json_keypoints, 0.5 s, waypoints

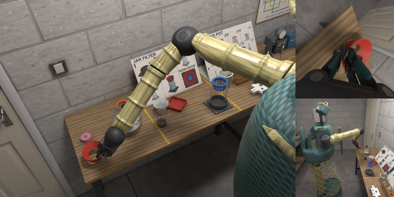R 759 268 66, 50 18 -85, 80 29 53, 12. Base. Camera -19 521 1043, 61 -45 -65, -66 -75 -10
{"arm": {"points": [699.2, 246.1, 167.6, 745.9, 263.1, 57.2, 771.6, 272.4, 74.2]}, "base": [0.0, 0.0, 0.000]}

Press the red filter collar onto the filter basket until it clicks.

{"arm": {"points": [675.1, 175.5, 317.6, 728.6, 186.9, 210.3, 745.2, 190.3, 220.8]}, "base": [0.1, 0.0, 0.000]}
